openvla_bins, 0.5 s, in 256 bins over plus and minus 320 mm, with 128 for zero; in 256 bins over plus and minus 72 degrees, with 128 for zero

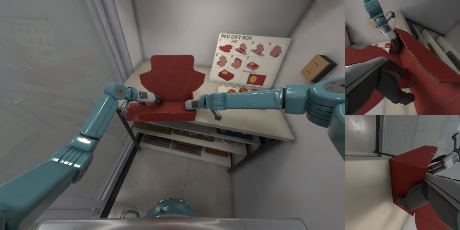R 114 -68 674, 12 -22 97, -98 15 16, 3, tips 16 39 123, 21 58 124, 4 56 124. L -123 -68 651, -1 15 99, -99 17 -4, 59, tips 15 -10 124, 21 -84 125, 4 -84 125. Base. Head 0 50. Camera 1304, 0 -64 -77

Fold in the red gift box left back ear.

128 128 128 128 128 128 0 128 128 128 128 128 128 128 128 128 126 133 109 128 128 128 160 128 128 128 128 128 128 128 128 128 128 128 128 128 128
